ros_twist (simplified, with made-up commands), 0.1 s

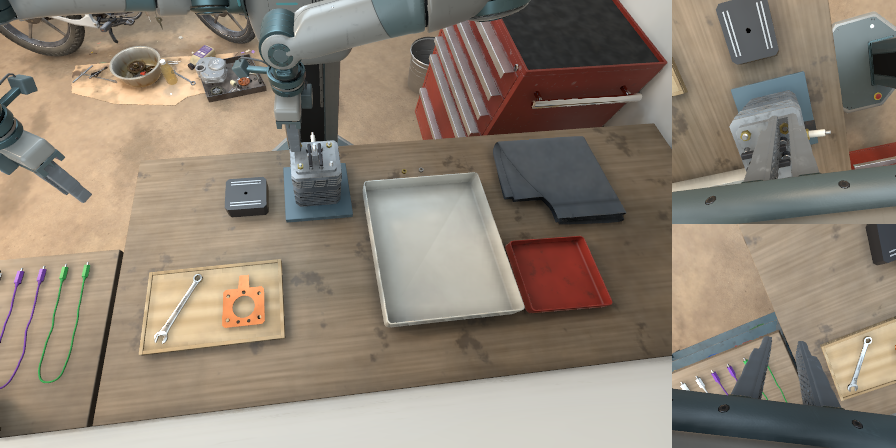R 558 -511 227, 0 0 -100, 52 85 0, 33. L 451 -63 189, 0 0 -100, -99 11 0, 12. Base. Camera 973 -44 813, -43 7 -90, 12 99 2

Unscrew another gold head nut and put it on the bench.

right_twist: {linear: {x: 0.000, y: 0.000, z: 0.000}, angular: {x: 0.00, y: 0.00, z: 0.00}}
right_gripper: {position: 0.033}
left_twist: {linear: {x: 0.000, y: 0.000, z: 0.026}, angular: {x: 0.00, y: 0.00, z: 0.00}}
left_gripper: {position: 0.000}
cmd_vel: {linear: {x: 0.000, y: 0.000}, angular: {z: 0.00}}
